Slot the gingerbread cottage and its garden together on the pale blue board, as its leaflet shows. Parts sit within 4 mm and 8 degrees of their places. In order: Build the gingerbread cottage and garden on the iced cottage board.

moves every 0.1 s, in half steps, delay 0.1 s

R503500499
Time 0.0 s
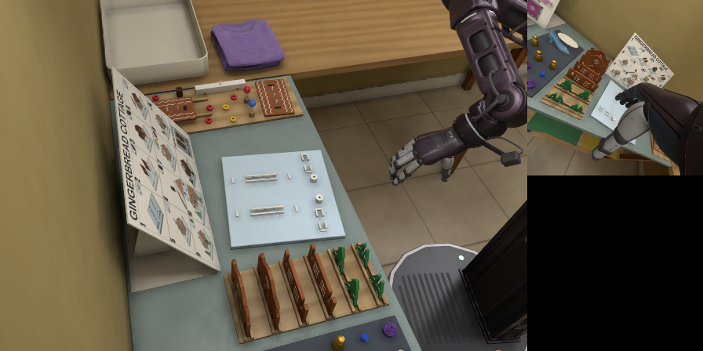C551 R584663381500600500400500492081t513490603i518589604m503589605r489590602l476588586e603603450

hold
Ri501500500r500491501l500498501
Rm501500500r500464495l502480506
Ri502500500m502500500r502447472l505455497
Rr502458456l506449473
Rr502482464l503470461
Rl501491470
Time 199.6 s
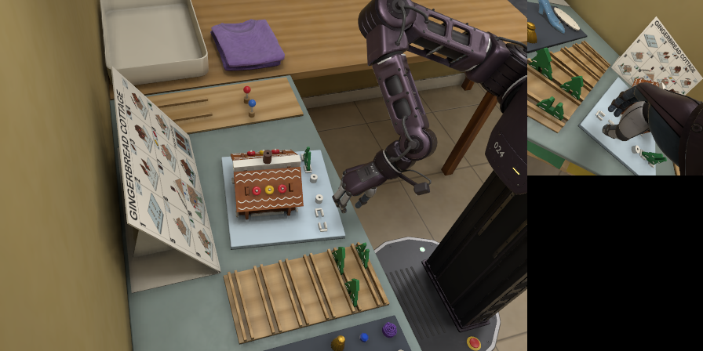C551 R559697385495600500403495477022t513522605i520557606m505557605r492533555l482533550e567619446

R534514425
R523518451498496499500
R513520471
R504514489
R501506496
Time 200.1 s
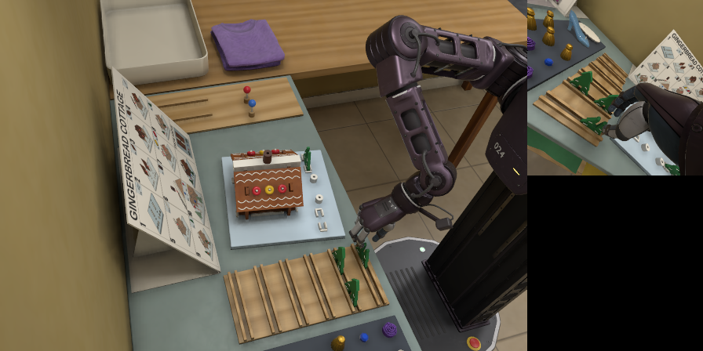C551 R566701368497600499404497474022t513522605i520557606m505557605r492533555l482533550e568622428

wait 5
R502500501
hold
hold
hold
R503520499503500499500
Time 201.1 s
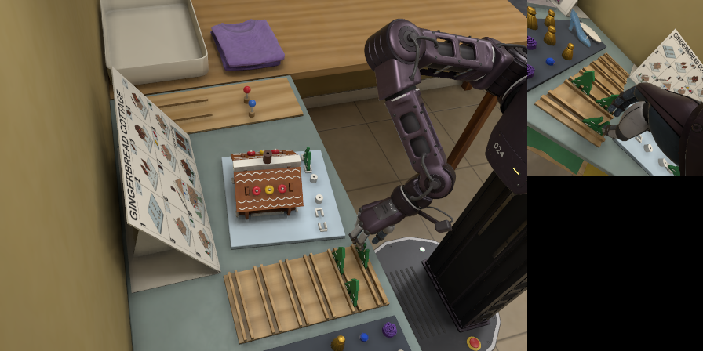C551 R566702368497600499404496474022t513522605i520557606m505557605r492533555l482533550e568623428

R501540496
R501550496
R501550498e495536485
R503536499e499524487
R503522499e498516493
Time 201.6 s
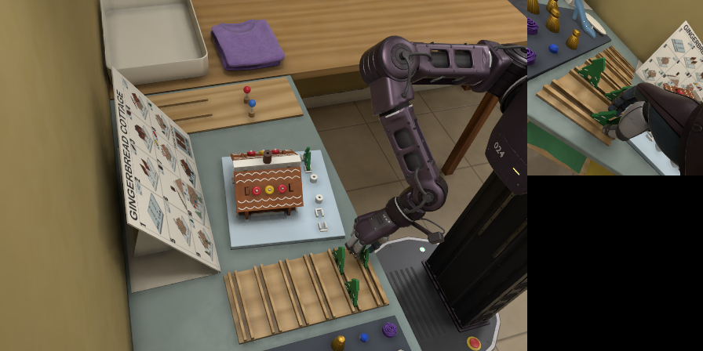C551 R566713368497600500404497474022t513522605i520557606m505557605r492533555l482533550e567630425

Re498508499
R502502501
hold
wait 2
Rt500507500i500494500m500495500
hold
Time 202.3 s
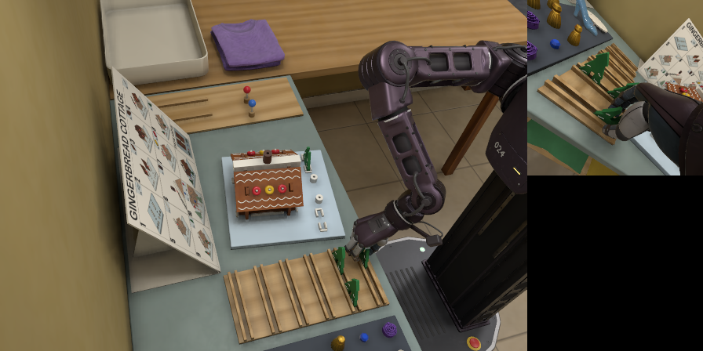C551 R566714368497600500404497474022t513522605i520557606m505557605r492533555l482533550e567632424

Rt500507500i500493500m500495500
Rt500506500i500493500m500495500
Rt500506500i500493500m500495500
Rt500506499i499493499m500495500
Rt500501499i499498499m500494500
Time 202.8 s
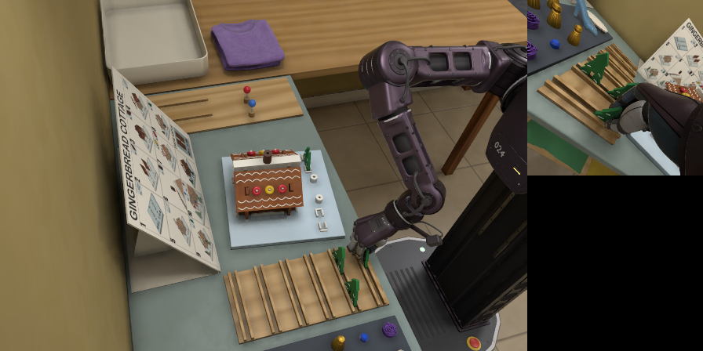C551 R566714368497600500404497474005t512531606i521547607m506548606r492533555l482533550e567632424

Rt501507498i499495498m500498499
Rt501514495i498493497m499497497r500501498l500500499
Rt502520493i498491497m499495496r500500497l500500498
Rl501500498
R500496500i498490496m500493497r500500498l501500498
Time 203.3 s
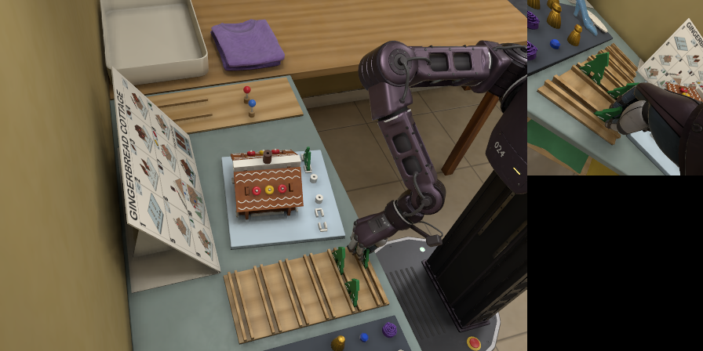C551 R566714368497600500404497474002t512532605i520546606m505547605r492534553l482533548e567632424

R497482501r500500498l501500498
R492468510500502500500r500500498
R472468535500506500500r500500498l500500498e497470542
R450478560500510500500e495472566
R438486575501512498500i497491497r500500498l500500498e495482577
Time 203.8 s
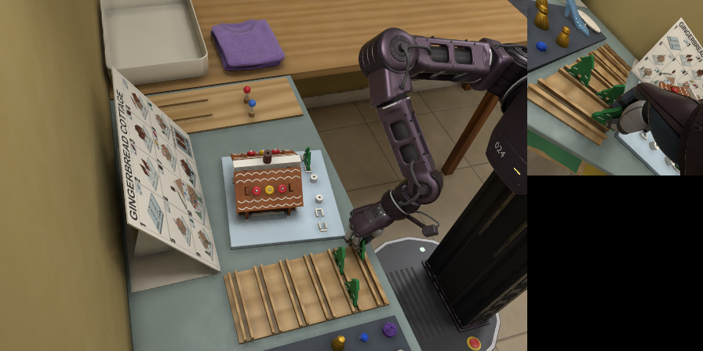C551 R562709373497600500403497477002t512532605i521546606m506548605r492533550l482533546e566628429

R437490577501512498500e497490578
R442494570500510500500e500494570
R453498557502508501500
R469504538502506501500r500501499l500501499
R483510522e498514529
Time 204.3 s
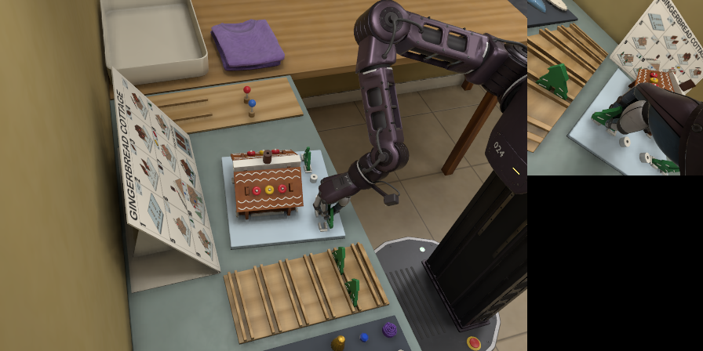C551 R547708391498600500401498486002t512532605i520546606m506548605r492533549l482533544e566625448

R492508510e497516518
R499502502500502500500
Rt503518493m499492496r500501499l500501499
hold
hold
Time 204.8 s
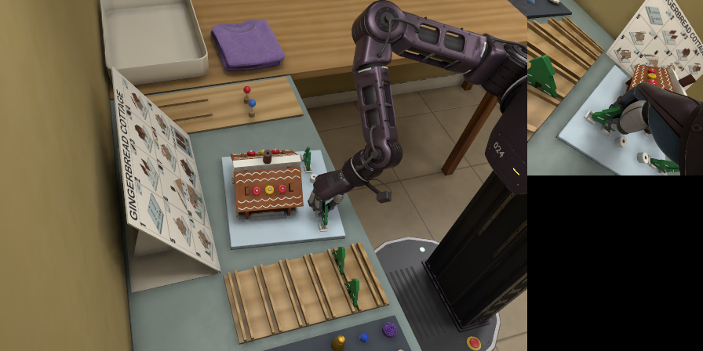C551 R545709393499600500401499487002t512532605i520546606m506548605r492535547l482534543e565627452

hold
R501500498505502504500r499501500
R501500496509506505500
R503500492514510509500
R505500493515512510500
R504502495512510509500
